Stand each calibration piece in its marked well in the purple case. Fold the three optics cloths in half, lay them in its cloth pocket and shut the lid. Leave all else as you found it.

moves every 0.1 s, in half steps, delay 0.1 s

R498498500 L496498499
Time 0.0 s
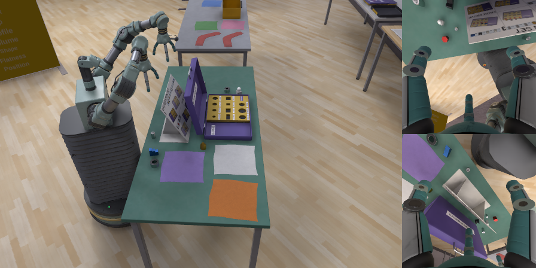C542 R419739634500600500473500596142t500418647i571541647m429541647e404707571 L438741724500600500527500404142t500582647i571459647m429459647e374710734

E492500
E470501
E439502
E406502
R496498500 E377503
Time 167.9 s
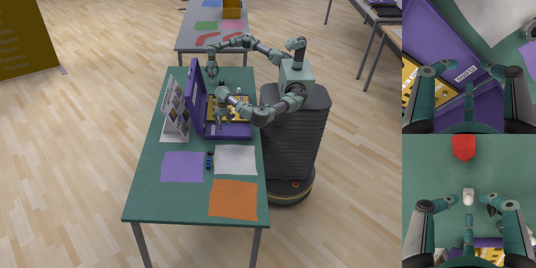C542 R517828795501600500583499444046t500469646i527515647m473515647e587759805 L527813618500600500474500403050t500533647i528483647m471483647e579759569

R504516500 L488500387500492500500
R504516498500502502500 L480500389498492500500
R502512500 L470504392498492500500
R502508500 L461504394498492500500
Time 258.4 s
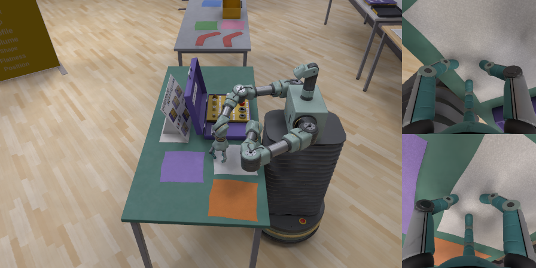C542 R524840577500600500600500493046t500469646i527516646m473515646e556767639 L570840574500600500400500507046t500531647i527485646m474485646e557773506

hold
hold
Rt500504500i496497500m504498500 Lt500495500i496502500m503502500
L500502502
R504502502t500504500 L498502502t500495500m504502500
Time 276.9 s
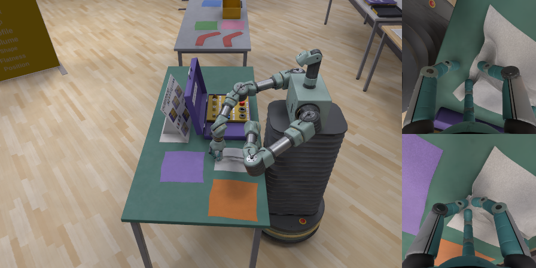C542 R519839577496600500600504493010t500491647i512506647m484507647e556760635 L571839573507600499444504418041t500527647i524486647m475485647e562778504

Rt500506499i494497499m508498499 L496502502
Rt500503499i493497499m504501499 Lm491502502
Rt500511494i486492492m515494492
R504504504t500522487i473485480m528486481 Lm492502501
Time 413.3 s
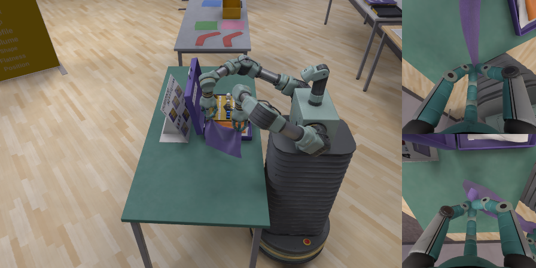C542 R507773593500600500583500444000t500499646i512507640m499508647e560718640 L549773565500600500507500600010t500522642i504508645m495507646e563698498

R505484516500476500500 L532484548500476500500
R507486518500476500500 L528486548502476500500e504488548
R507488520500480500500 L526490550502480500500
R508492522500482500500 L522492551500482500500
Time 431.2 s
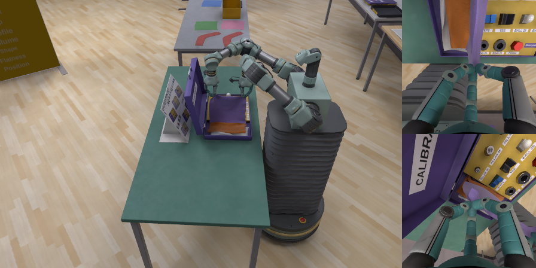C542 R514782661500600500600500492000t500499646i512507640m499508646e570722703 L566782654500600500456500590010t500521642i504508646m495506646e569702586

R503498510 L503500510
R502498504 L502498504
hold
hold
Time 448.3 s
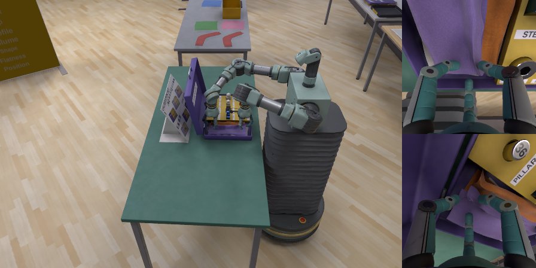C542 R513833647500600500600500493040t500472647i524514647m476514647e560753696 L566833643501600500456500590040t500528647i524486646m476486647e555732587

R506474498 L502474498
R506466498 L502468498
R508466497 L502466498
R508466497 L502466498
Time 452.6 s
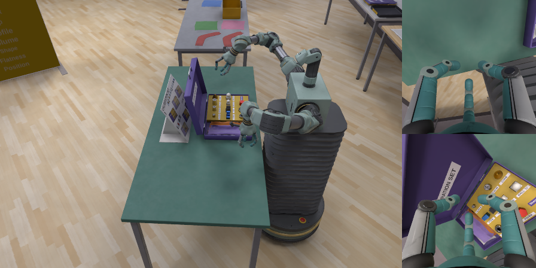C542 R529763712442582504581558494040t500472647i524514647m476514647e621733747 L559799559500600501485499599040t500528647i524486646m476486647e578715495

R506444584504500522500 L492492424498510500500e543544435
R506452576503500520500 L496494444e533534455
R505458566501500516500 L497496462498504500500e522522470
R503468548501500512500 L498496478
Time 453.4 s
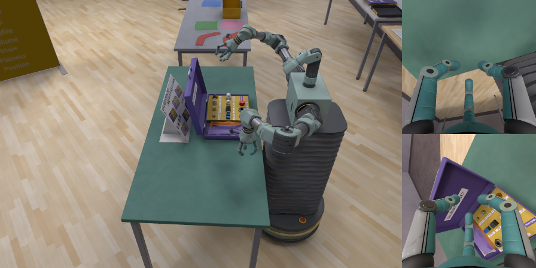C542 R530751731429570505570571495040t500472647i524514647m476514647e632739750 L557798546500600500490500599040t500528647i524486646m476486647e586723484

R502496498
hold
hold
B499507500
B496518500
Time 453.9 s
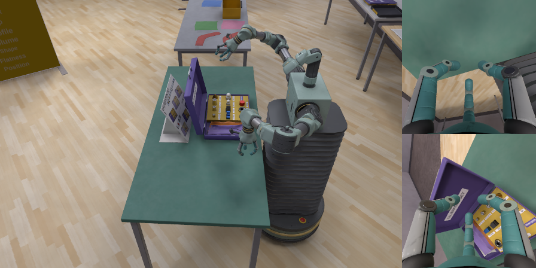C542 R530751731429571504570571495040t500472647i524514647m476514647e632739749 L557798546500600499490501599040t500528647i524486646m476486647e586723483

B493531500
B491542501
B489552501
B488558501
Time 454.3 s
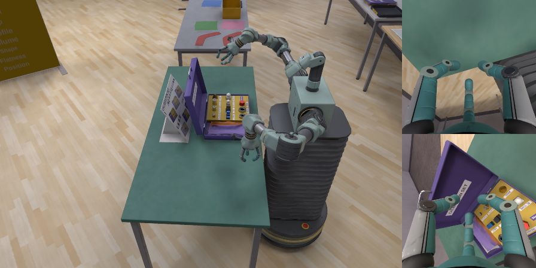C542 R532751713429570505570571495040t500472647i524514647m476514647e634738732 L560798528500600500490500599040t500528647i524486646m476486647e589723465

B487562501
B487562501
B487559501
B488554501
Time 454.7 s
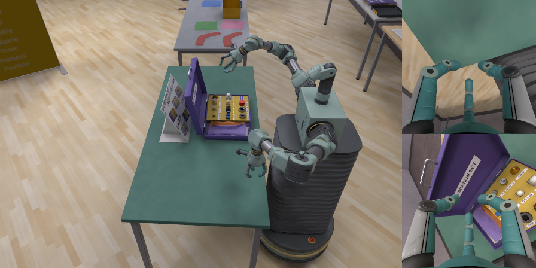C542 R536751685429571505570571495040t500472647i524514647m476514647e637739706 L564798501500600500489500599040t500528647i524486646m476486647e592723439

B490546500
B493536500
B495525500
B497512500
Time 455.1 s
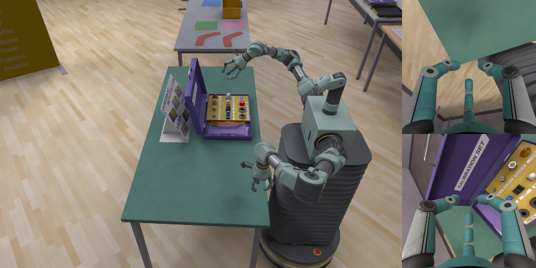C542 R538750668429570505570571496040t500472647i524514647m476514647e639739689 L566799483500600500489500599040t500528647i524486646m476486647e595723423

hold
hold
hold
hold
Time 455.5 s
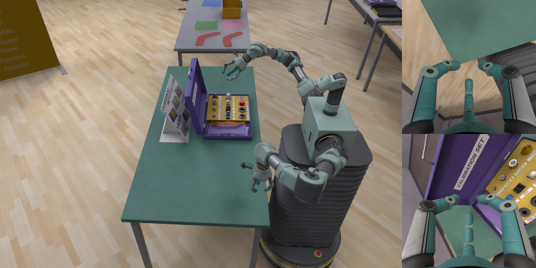C542 R538751670429571504570571495040t500472647i524514647m476514647e640739688 L566798485500600499489501599040t500528647i524486646m476486647e595723422

hold
hold
hold
hold
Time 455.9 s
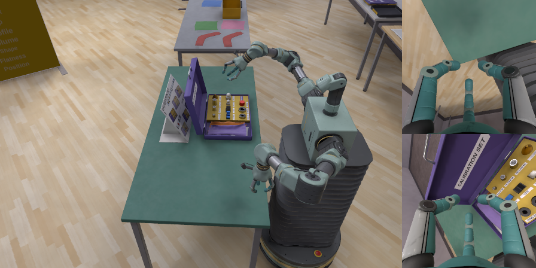C542 R538751668429570504570571495040t500472647i524514647m476514647e640739688 L566798484500600500489500599040t500528647i524486646m476486647e595723422

R484496505
R467490510500500502500
R439484516500500504500
R421482519
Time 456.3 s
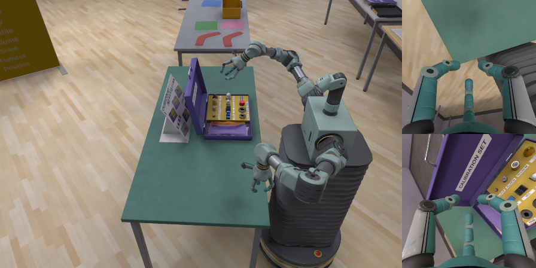C542 R532750670429570504570572495040t500472647i524514647m476514647e636737687 L566798484500600500489500599040t500528647i524486646m476486647e595723422

R409480522500500506500
R407480524
R410480526502502506500
R410480526502502506500
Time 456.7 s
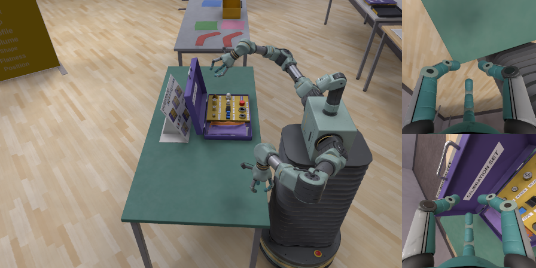C542 R515747675427568504568573495040t500472647i524514647m476514647e623732683 L566798484500600500489500599040t500528647i524486646m476486647e595723422

R410478526501502508500
R412480526
R421482521500500506500e425482453
R433484517
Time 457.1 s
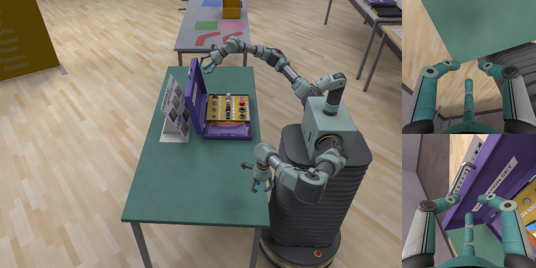C542 R498744680425566504566575495040t500472647i524514647m476514647e609728675 L566798484500600500489500599040t500528647i524486646m476486647e595723422

R451486513502500506500
R468490508
R484492505
hold
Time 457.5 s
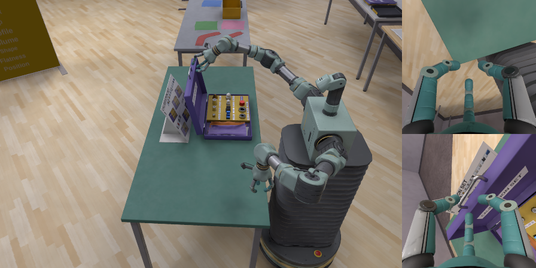C542 R490742682424564505564577496040t500472647i524514647m476514647e602727670 L566798484500600500489500599040t500528647i524486646m476486647e595723422

hold
hold
R494506500t500501500
R484514501t500506498i494496498m506496498
R476520502t500502500i499499500m502499500
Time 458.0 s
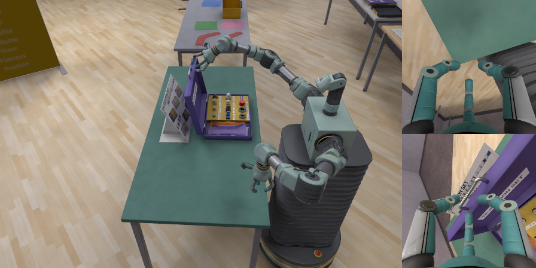C542 R489743683423564505564577495039t500473647i524514647m476514646e600728669 L566798484500600500489500599040t500528647i524486646m476486647e595723422

R474520500t500506498i493496497m507496497
R474520500t500498501i501501501m499501501
R476516500i502501501m498501501
R482514499t500497501
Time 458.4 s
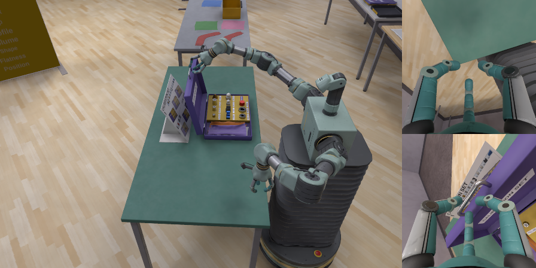C542 R484747683424564505564577496031t500476646i520512646m480512645e594729665 L566798484500600500489500599040t500528647i524486646m476486647e595723422

R488510499
R492508501
R496504500
hold
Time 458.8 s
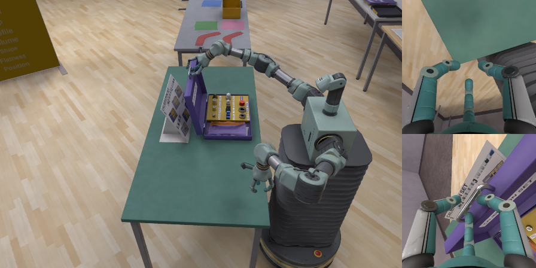C542 R481750684424564505564577495035t500474647i522513646m478513646e592731663 L566798484500600500489500599040t500528647i524486646m476486647e595723422

hold
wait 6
Rt500505500i496498500m504498500
hold
Rt500505500i496498500m504498500
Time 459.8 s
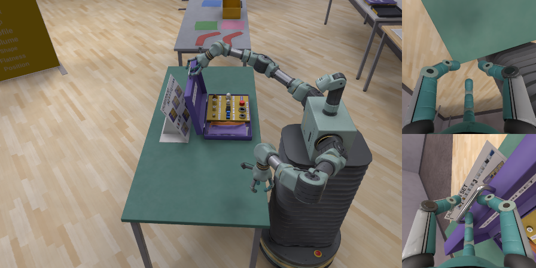C542 R480750683423564505564577496032t500477647i521512647m479512647e591731662 L566798484500600500489500599040t500528647i524486646m476486647e595723422

Rt500505500i496498500m504497500
Rt500505500i496498500m504497500
Rt500505500i496497500m504497500
Rt500505500i496497500m504498500
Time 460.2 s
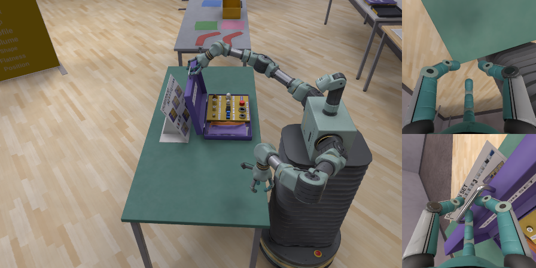C542 R480750684423564505564577496020t500483647i516510647m484509647e591731662 L566798484500600500489500599040t500528647i524486646m476486647e595723422

Rt500505500i495497500m505497500
R506496498t500505500i495497500m505497500
Rt500500499i494496499m505497499
Rt500499499i494496499m506496499
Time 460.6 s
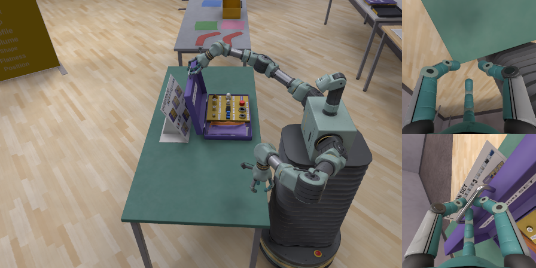C542 R480750684423564505564577495013t500487648i513508648m487508648e592731663 L566798484500600500489500599040t500528647i524486646m476486647e595723422

Ri493495499m506496499
Ri494495499m506496499
Ri494495499m506495499
Rt500505498i493495495m507495496
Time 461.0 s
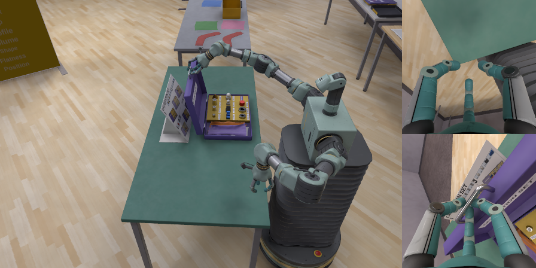C542 R481750684424564505564577495008t500485647i509506649m491506648e592731663 L566798484500600500489500599040t500528647i524486646m476486647e595723422

Rt500511495i485490489m514491490
Rt500517491i479486483m521487483
Rt500517491i479486483m520486483
Ri479486484m520487484
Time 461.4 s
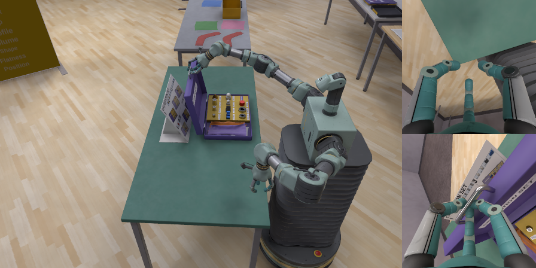C542 R480750684424564505564577495002t500488646i506505646m495505646e592731663 L566798484500600500489500599040t500528647i524486646m476486647e595723422

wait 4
R506490496
R508488495
hold
hold
R506490496
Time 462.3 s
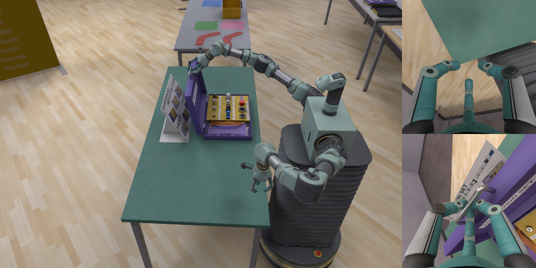C542 R480750684424564505564577495002t500489645i505506646m495506646e592731663 L566798484500600500489500599040t500528647i524486646m476486647e595723422

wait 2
R512490495500500498500
R520490495500500496500
R530488494500500494500
R540486493499500492500
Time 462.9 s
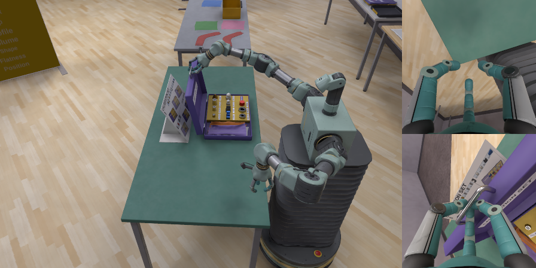C542 R483750683425566505566575495002t500489645i505506646m495506646e594730664 L566798484500600500489500599040t500528647i524486646m476486647e595723422

R550484493499502490500
R562480492499500488500
R570480491499500486500
R574482491499500484500
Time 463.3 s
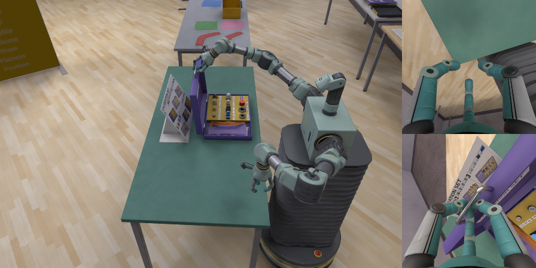C542 R492748683430571505571570495001t500489645i505506646m495505646e601727669 L566798484500600500489500599040t500528647i524486646m476486647e595723422

R576484491499500484500
R578486491499500484500
R580490491499500486500
R580492491499500486500
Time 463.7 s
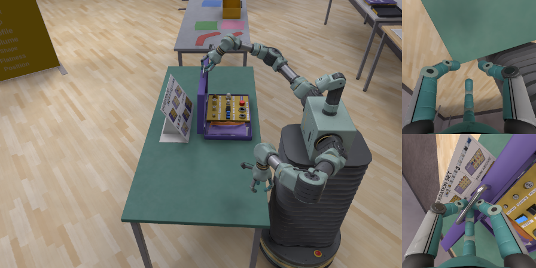C542 R506747682437578505577563494001t500490645i505505646m495505646e610725674 L566798484500600500489500599040t500528647i524486646m476486647e595723422

R580494491499500486500
R578496491499500486500
R578500491499500486500
R578500491499498486500
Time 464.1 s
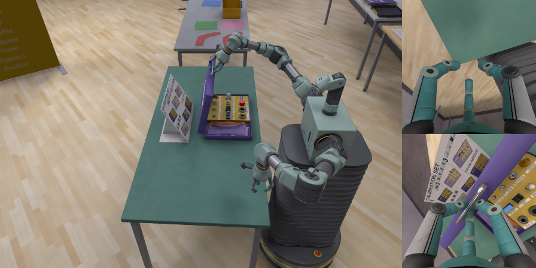C542 R519749681444583504582556494000t500491645i505505646m494505646e619725679 L566798484500600500489500599040t500528647i524486646m476486647e595723422

R578504491499498486500
R578506491499500488500
R578508491499500488500
R576510491499500490500
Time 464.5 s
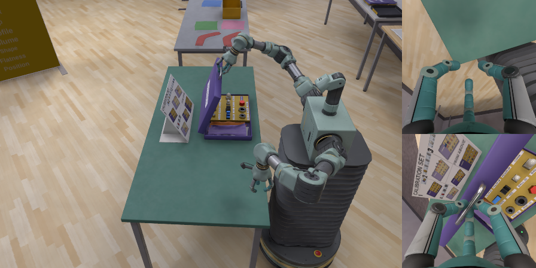C542 R532753680451587504587549494000t500491644i505505646m494505646e627728683 L566798484500600500489500599040t500528647i524486646m476486647e595723422

R574512491499500490500
R570512491499500492500
R564512492499500492500
R556510492500500494500
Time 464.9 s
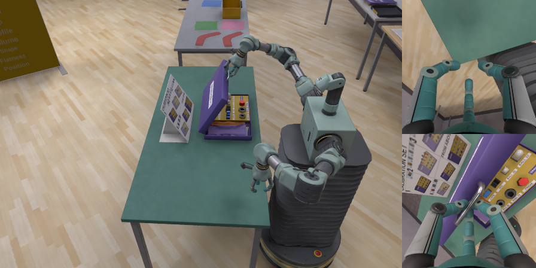C542 R544758679455589503589545494000t500491644i505504646m494504646e635733686 L566798484500600500489500599040t500528647i524486646m476486647e595723421

R542502493
hold
hold
hold
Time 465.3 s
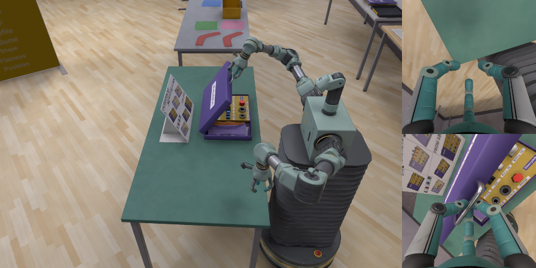C542 R548760679457590503590543493000t500490645i505504646m494504646e638735687 L566798484500600500489500599040t500528647i524486646m476486647e595723421

R516490495
R522498495500500498500
R534508494
R540514493500500496500
R548522493
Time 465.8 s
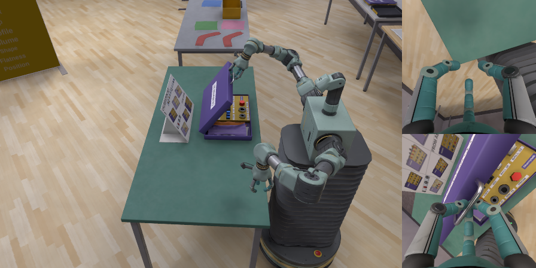C542 R551763678457590503590543494000t500491645i505503646m494503646e641738688 L566798484500600500489500599040t500528647i524486646m476486647e595723421

R554528492500500496500
R558534494
R560538494
R560542494
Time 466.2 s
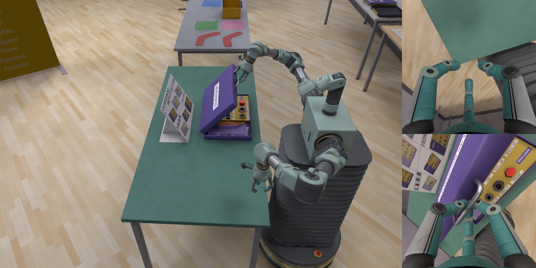C542 R559769678459591503591541494000t500491644i505502646m494502646e648746690 L566798484500600500489500599040t500528647i524486646m476486647e595723422

R560544492
R558548492
R556550492500500500500
R552552494500500502500e548562497
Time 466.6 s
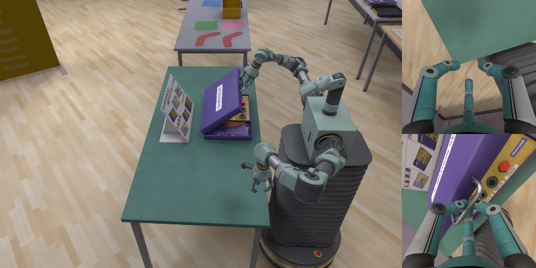C542 R569779677459591503591541494000t500491645i505502646m494502645e657756691 L566798484500600500489500599040t500528647i524486646m476486647e595723422

R550554495498500504500e548568493
R546554495498500506500
R542552493500500506500
R538548493500500506500
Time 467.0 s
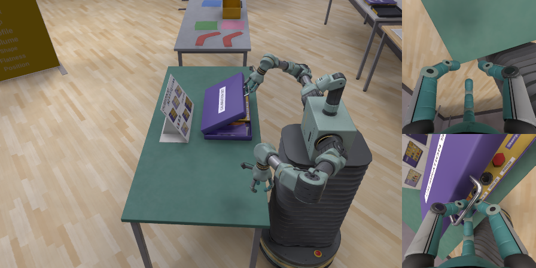C542 R576789677455589503589545493000t500491644i505502646m494502645e666768689 L566798484500600500489500599040t500528647i524486646m476486647e595723422

R534544496500500504500
R528536496500500504500
R522528497500500504500
R516516497
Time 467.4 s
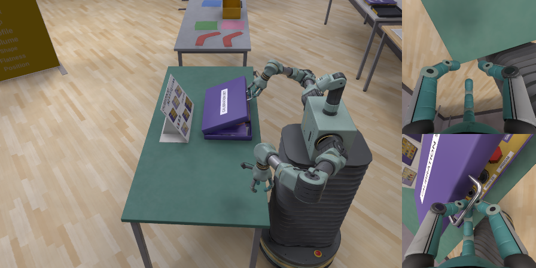C542 R581797676452588504587548494000t500491644i505502646m494502645e673776686 L566798484500600500489500599040t500528647i524486646m476486647e595723422

hold
hold
hold
R510506497
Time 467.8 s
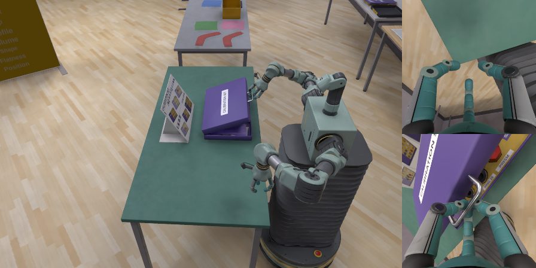C542 R581799676451587504587549494000t500491644i505502646m494502645e674777686 L566798484500600500489500599040t500528647i524486646m476486647e595723422

R514516497500500502500e507522491
R518528497500500504500e523534486
R520536497500500506500e529542480
R522544497501500508500
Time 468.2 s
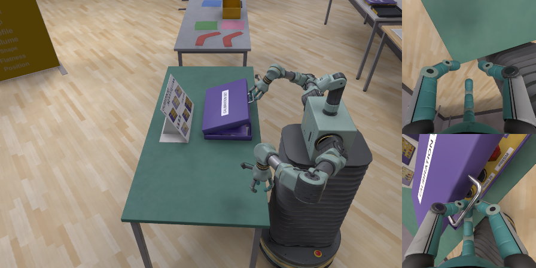C542 R583803676448586504585552494000t500491644i505501646m494501645e677782683 L566798484500600500489500599040t500528647i524486646m476486647e595723422

R522550497501500510500
R522554497501500512500m520490486
R522556497501500512500
R518552497501500512500t500497502i498500500m501501500
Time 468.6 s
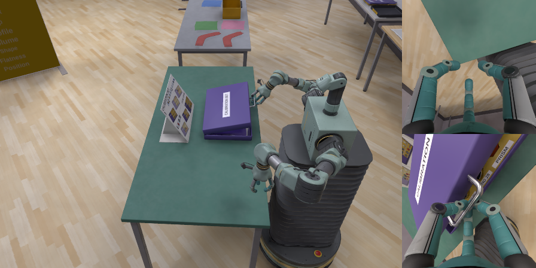C542 R586813676442581505581558494000t500491644i505501646m494501645e685792676 L566798484500600500489500599040t500528647i524486646m476486647e595723422

R516548497501500512500t500503498i490496494m509497495e533554456
R512540497501500510500t500510495i483491488m517492489e527544462
R510532497501500510500t500498501i498500500m503500500e524528470
R506522498501500508500t500501500i494498497m506498497e521512481
